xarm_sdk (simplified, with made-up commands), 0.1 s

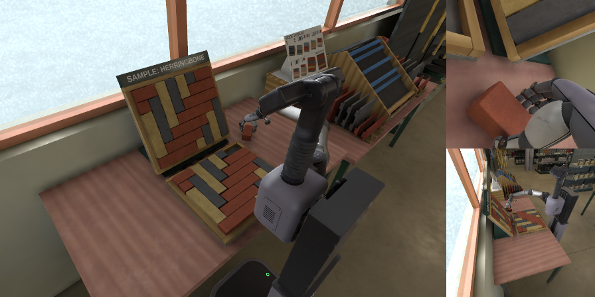R 546 -396 836, -1 0 -100, 83 56 -1, 53, tips 13 7 105, 18 72 106, 3 72 105, -11 73 102. Base. Camera -177 523 1720, 53 -53 -66, -68 -73 6
arm.set_servo_cartesian([546.1, -396.1, 836.3, -179.7, -0.1, 124.0])
arm.set_gripper_position(562)
arm.move_thumb(12.5, 6.5, 104.6)
arm.move_index(18.0, 72.4, 105.5)
arm.move_middle(3.4, 72.5, 105.4)
arm.move_ring(-10.7, 73.2, 102.0)
base.move(0.0, 0.0, 0.0)

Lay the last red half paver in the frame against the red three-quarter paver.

arm.set_servo_cartesian([546.2, -395.7, 836.2, -179.7, -0.1, 124.1])
arm.set_gripper_position(506)
arm.move_thumb(12.5, 11.5, 104.6)
arm.move_index(18.0, 68.4, 105.5)
arm.move_middle(3.4, 67.5, 105.4)
arm.move_ring(-10.6, 68.2, 102.0)
